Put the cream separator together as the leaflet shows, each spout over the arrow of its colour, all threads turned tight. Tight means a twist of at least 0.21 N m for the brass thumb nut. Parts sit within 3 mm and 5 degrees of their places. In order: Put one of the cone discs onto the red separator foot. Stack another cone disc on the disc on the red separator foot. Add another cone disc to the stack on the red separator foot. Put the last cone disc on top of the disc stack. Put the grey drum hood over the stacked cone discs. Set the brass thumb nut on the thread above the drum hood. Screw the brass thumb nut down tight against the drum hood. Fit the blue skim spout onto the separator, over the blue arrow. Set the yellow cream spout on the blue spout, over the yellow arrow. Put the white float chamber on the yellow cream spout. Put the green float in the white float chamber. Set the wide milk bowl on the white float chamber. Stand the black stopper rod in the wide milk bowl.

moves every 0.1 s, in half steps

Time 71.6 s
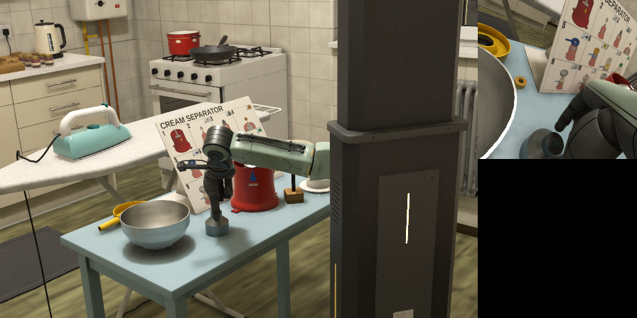C519 R476668628500600500494500600026t520525649i519588650m508553590r487549580e567619588

Rt500505499i501495499m500500498r500500498
Rt500501500i500498500m499500500r500499500
R500500500t500503500i500496500m500500499r500500499
Rt500499501i500501501m500500501r500500501
Rt500503500i500497500
Rt499506500i500494500
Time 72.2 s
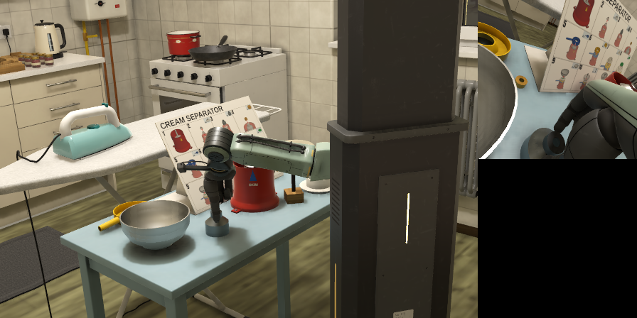C519 R476668628500600500494500600021t520528649i520584650m508552589r487548579e568619588

Rt500510500i501491500
Rt500511500i501489500
Rt500500499i500497500
Rt501504498i501495498m500500499r500500499
